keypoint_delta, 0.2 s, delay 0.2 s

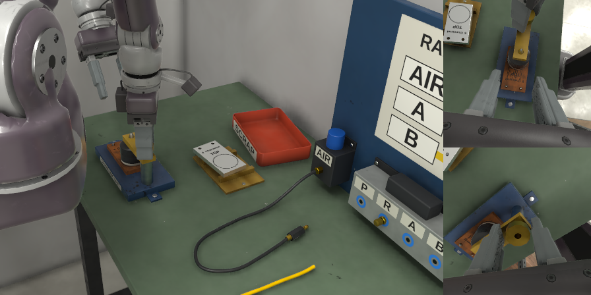R -122 544 823, 0 100 -1, 6 -1 -100, 40. L -193 495 949, 32 79 -53, -86 1 -51, 45. Base. Camera 1424, 2 55 83, 100 -3 0

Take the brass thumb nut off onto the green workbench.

R501500500547501480451501520 L500500500 B500500500
